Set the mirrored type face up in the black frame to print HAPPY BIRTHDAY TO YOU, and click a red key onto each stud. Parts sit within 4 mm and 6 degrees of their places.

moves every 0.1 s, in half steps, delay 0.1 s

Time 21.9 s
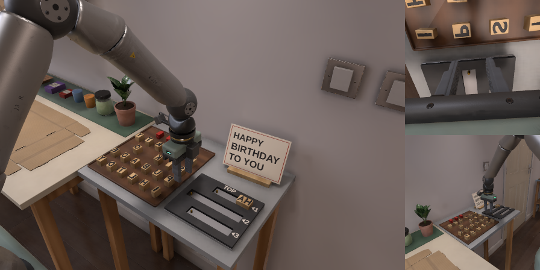C533 R484651421500600500560500580038e435528379

R462514515
R481512507
R494508502
R498502501
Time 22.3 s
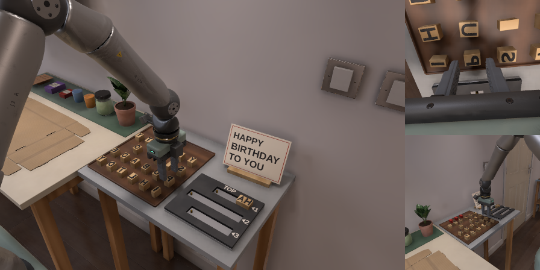C533 R475654425500600500560500580038e431528382

hold
hold
R501514502
R501526502
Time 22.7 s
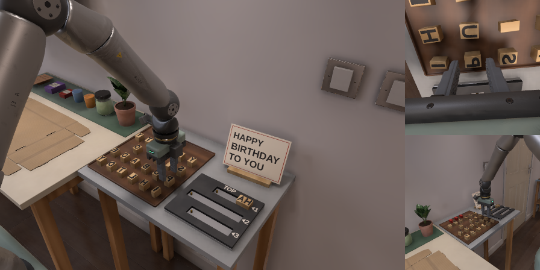C533 R475654425500600500560500580038e431528382

R500528500
R500520500
R500510500
hold
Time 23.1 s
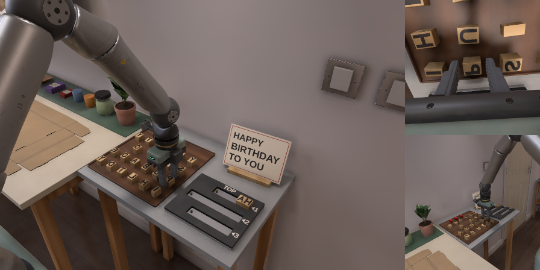C533 R475659425500600500560500580038e432531384

hold
R500500500500500500462
hold
hold
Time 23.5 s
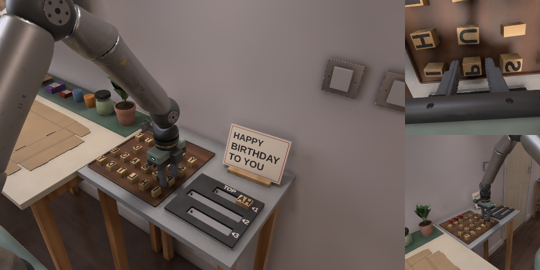C533 R475659425500600500560500580025e433531384

hold
R500498500
R500480500
R506460498
R527452490
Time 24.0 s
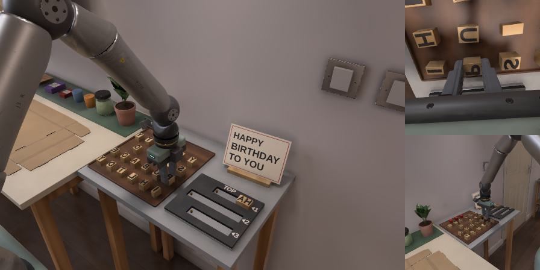C533 R475655425500600500560500580025e431529382

R552458481502498499500
R575474473503498498500e535496470
R588488467503500498500
R596496464503500498500
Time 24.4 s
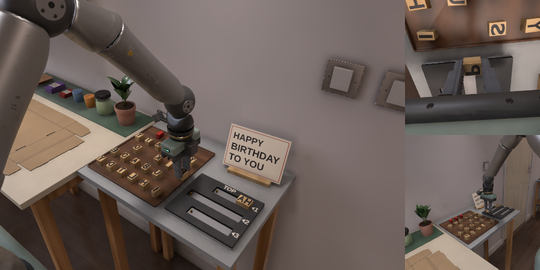C533 R490648419501600502559498580025e438528377

R596498464503500498500
R596502464503500498500
R592504465503500498500
R579506471504498495500
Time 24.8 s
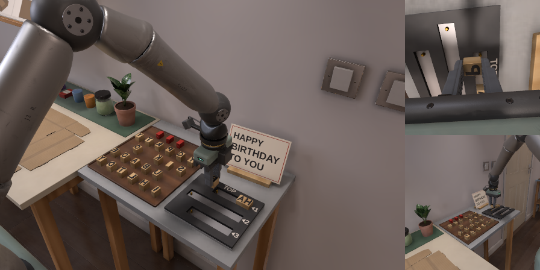C533 R512649411502600504559495580025e449533373

R560510478
R536514486503500498500
R520512494
R508506497
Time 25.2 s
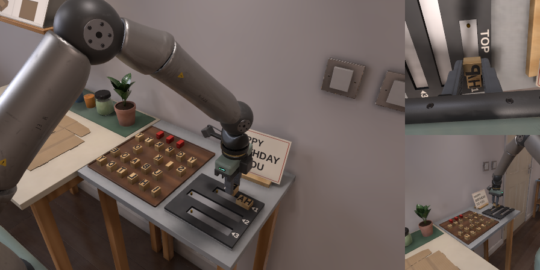C533 R521651408504600507559492581025e455536372

hold
hold
hold
R502514499
R503528498
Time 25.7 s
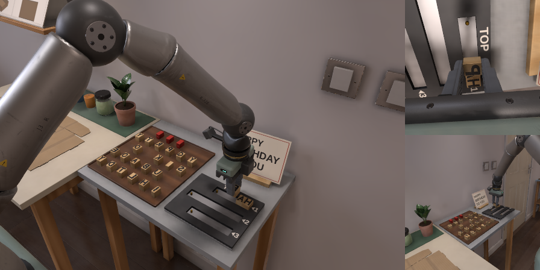C533 R521651408504600507559492581025e455536372

R502528496
R500520496498500501500
R501514497493500504500
R503512501487500509513
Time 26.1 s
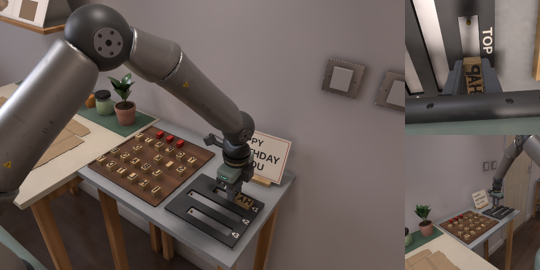C533 R521657407504600506559493581025e458540374

R501508502490500507500
hold
hold
R500498500
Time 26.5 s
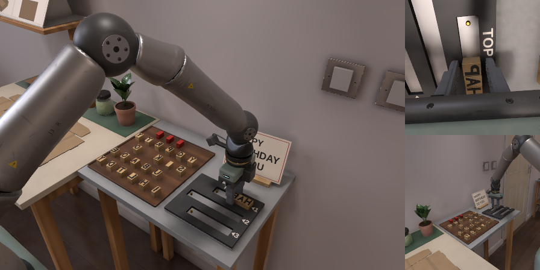C533 R522658407500600500559500581038e459542376

R500482500
R497466502
R477464520
R454470539
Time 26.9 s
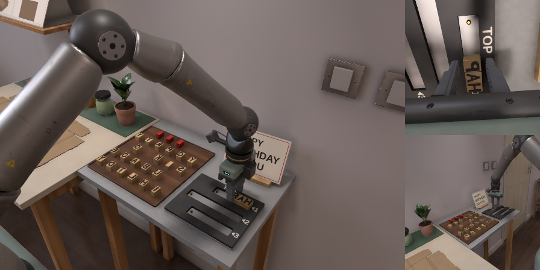C533 R521653408500600500559500581038e455539376

R435482558
R429492567
R425498572
R426498574
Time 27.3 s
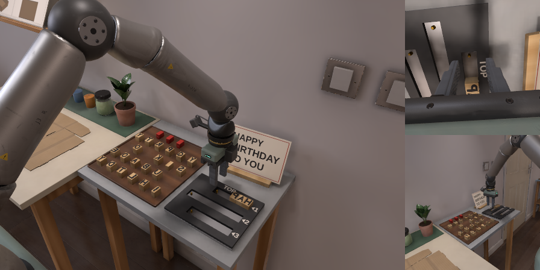C533 R507650421500600500559500581038e446536381

R427500575
R430502576
R431500578500502500500
R434500578
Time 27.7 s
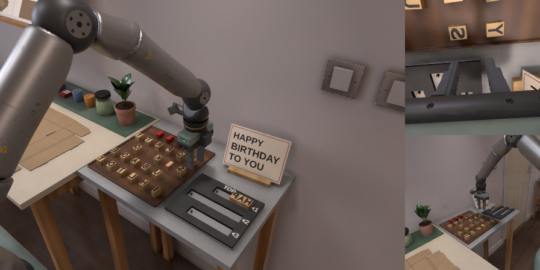C533 R491650438500600500559500581038e437537389

R435502580
R438504581
R448508567
R462514551
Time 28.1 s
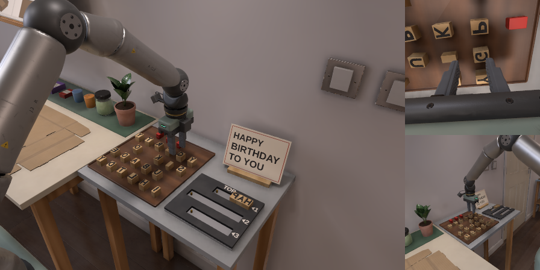C533 R477651455500600500560500580038e430542396

R477514531
R489514516
R497508507
hold
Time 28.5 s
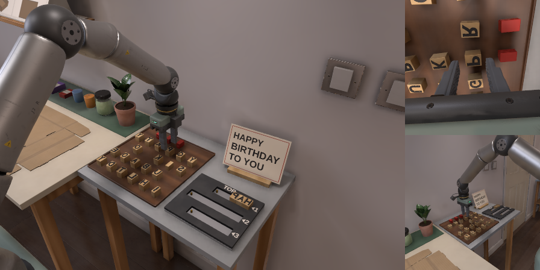C533 R472654461500600500560500580038e429545399

hold
hold
R502512499
R500524500
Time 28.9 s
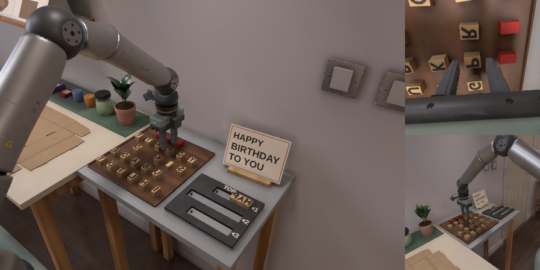C533 R472655461500600500560500580038e429545400

R500526500498500501500
R500520500
R502512499
hold
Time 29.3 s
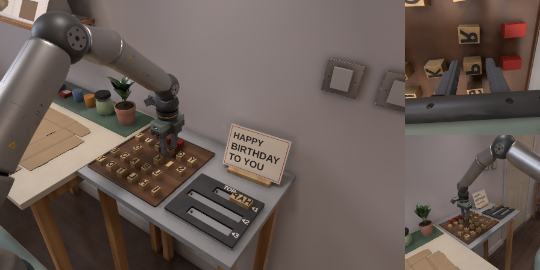C533 R472659461500600499560501580038e430548401

R500500500
R500500500500500500462
hold
hold
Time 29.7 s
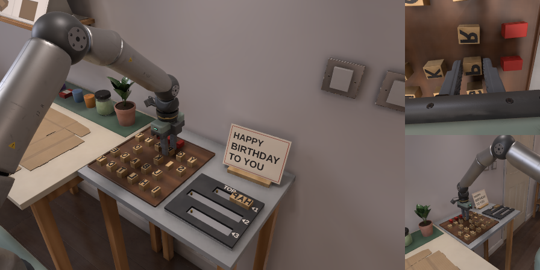C533 R472659461500600499560501580025e430548401

hold
R500496500
R500478500
R502460496
R515454479502500499500
